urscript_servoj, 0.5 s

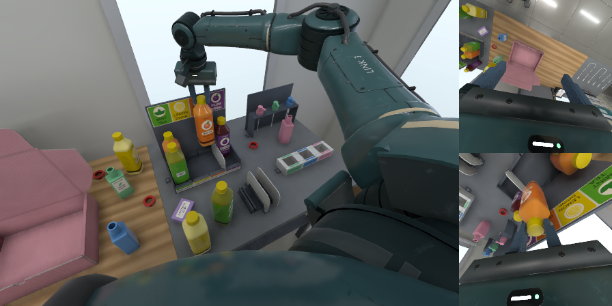R joints 103 39 -107 70 91 -82 70, 602 -306 300, 16 -14 -98, 64 77 -1, 32. L joints 168 33 -147 67 -38 115 -166, 382 337 664, 0 0 -100, 0 100 0, 110. Torso joints 497. Base. Head -36 46. Camera 95 -48 626, 56 -41 -72, -59 -81 0
servoj([1.7964, 0.6750, -1.8611, 1.2261, 1.5856, -1.4253, 1.2279]) # right
rq_move(181) # right
servoj([2.9342, 0.5706, -2.5651, 1.1700, -0.6618, 2.0115, -2.9051]) # left
rq_move(0) # left
set_torso([0.497])
set_base([0.000, 0.000, 0.0000])
set_head([-0.6328, 0.7997])

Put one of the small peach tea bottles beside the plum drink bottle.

servoj([1.7828, 0.6794, -1.8770, 1.2392, 1.5792, -1.3975, 1.2421]) # right
rq_move(254) # right
servoj([2.9355, 0.5707, -2.5650, 1.1677, -0.6619, 2.0140, -2.9062]) # left
set_torso([0.496])
